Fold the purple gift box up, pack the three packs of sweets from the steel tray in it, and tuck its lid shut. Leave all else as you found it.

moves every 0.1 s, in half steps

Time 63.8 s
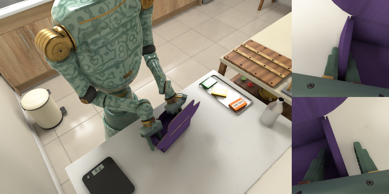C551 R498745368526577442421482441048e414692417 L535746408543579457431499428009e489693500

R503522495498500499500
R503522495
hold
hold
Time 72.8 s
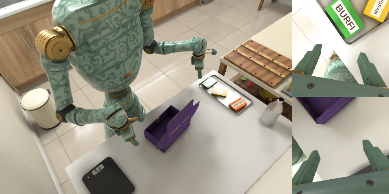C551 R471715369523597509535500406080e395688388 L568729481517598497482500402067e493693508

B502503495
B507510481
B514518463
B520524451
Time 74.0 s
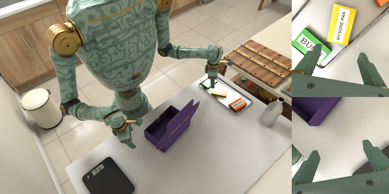C551 R470715366524597505519500402080e398688398 L584729460517598494465500406067e515693500

L519514495
L538528490
L551546488
L552558486
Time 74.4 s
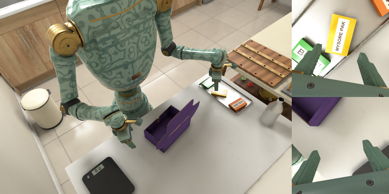C551 R470715366524597505519500402080e398688398 L591736458516599494465500406067e522692499

L533560491
L514558496
L503542499
L499526502
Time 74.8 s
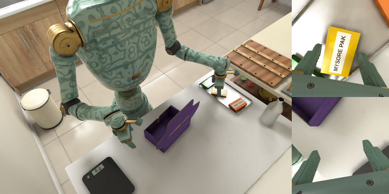C551 R470715366524597505519500402080e398688398 L596747457516599494465500406067e527691500

L499512502
L500504500
hold
hold
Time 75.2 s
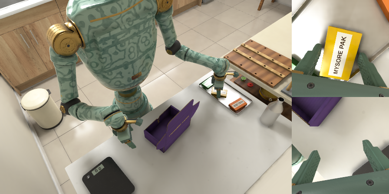C551 R470715366524597505519500402080e398688398 L595749457516598494465500406067e527691500

L500500500499500502497
L500500500499500502496
L500498500500500500497
hold
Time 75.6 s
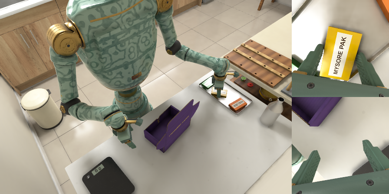C551 R470715366524597505519500402080e398688398 L596749457516599494465500406061e527691500

L499500502500500500497
L499500502
L500500500500500500497
hold
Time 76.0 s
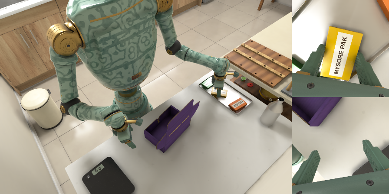C551 R470715366524597505519500402080e398688398 L595749457516599494465500406055e527691500

L500500500500500500497
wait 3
L500490500
L500476500
L500448500
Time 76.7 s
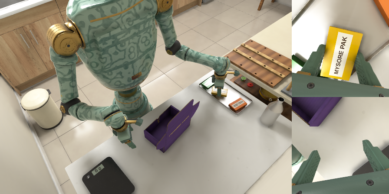C551 R470715366524597505519500402080e398688398 L596747457516599494465500406054e526691500

L497422498
L481400489500502500500
L460394477500506500500
L425422462500512500500
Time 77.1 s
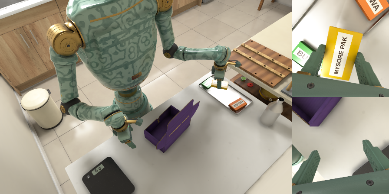C551 R470715366524597505519500402080e398688398 L590725454516598493462500408054e522692494

L396460448502518501500e432508470
L379484438502522501500
L376494436502522501500
L377496434499520502500e443500507
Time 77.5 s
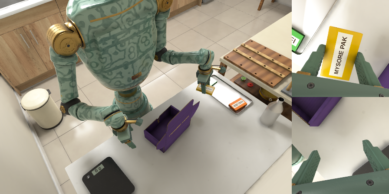C551 R470715366524597505519500402080e398688398 L568722442515598492450501413054e507693490

L379498430499520502500e467498518
L385502423499518502500e484498507
L392504415499516502500e497500489
L400508406499512502500e510500471
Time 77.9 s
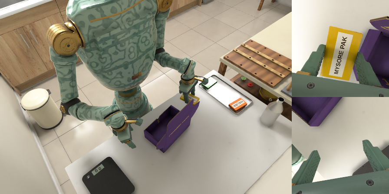C551 R470715366524597505519500402080e398688398 L541722424514598490439500421054e503693491

L405510400499510502500e519498455
L406510398499508502500e524494442
L408512399499508502500e527490433
L409510397499508502500e528484424
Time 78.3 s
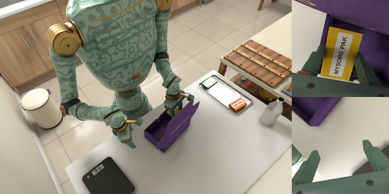C551 R470715366524597505519500402080e398688398 L522725402513599489434501425054e507692479

L413510399499508502500e527478416
L429508418499508502500e527476428
L449506443e519480446
L471502470
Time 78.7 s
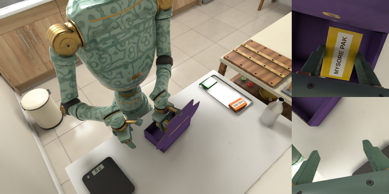C551 R470715366524597505519500402080e398688398 L508726386512599489431500428054e512687464

L488500489497502501500
hold
hold
L500522500
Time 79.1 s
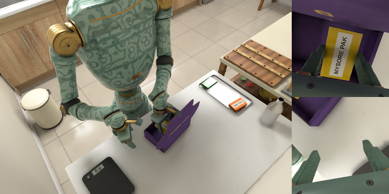C551 R470715366524597505519500402080e398688398 L508727386512598487430499428054e512686463

L500546500
L498564499
L498572499
L498566499
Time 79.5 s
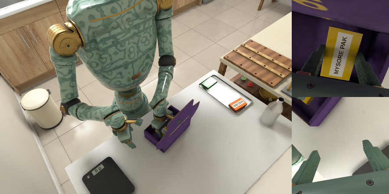C551 R470715366524597505519500402080e398688398 L508741386512598488430500428054e515686463

L498554499
L498538499
L500524500e508496493
L500510500e507498495
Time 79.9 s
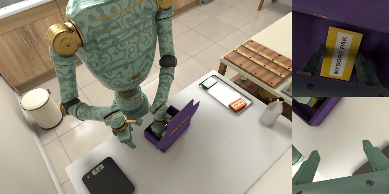C551 R470715366524597505519500402080e398688398 L507749385512598488430500428054e517686462

L500504500500500500512
hold
hold
hold
hold
